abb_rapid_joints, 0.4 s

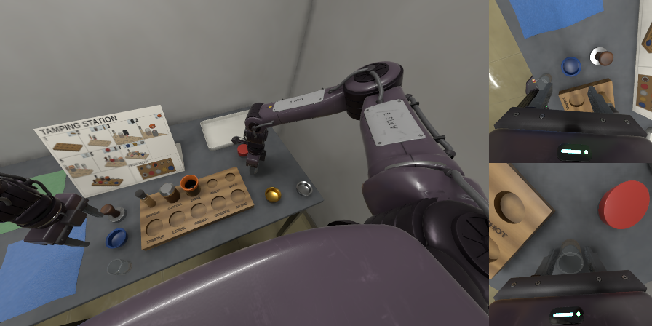R joints 95 36 -125 88 -58 5 89, 506 -218 32, 0 0 -100, 80 -60 0, 56. L joints 137 69 -146 119 -73 8 -157, 394 346 163, 0 0 -100, 94 -35 0, 70. Torso joints 774. Base. Camera 124 -25 655, 54 -21 -81, -36 -93 0
T_ROB_R: MoveAbsJ [94.9,36.0,-124.7,88.2,-58.0,4.9,89.2], vmax, fine, tool0;
T_ROB_R: g_MoveTo 55.5;
T_ROB_L: MoveAbsJ [136.8,69.1,-146.4,118.9,-72.6,7.5,-157.1], vmax, fine, tool0;
T_ROB_L: g_MoveTo 69.7;
Set_torso [774.3];
Set_base [0.0,0.0,0.0];

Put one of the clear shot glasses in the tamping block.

T_ROB_R: MoveAbsJ [94.9,35.8,-124.7,88.2,-58.1,4.7,89.3], vmax, fine, tool0;
T_ROB_R: g_MoveTo 51.0;
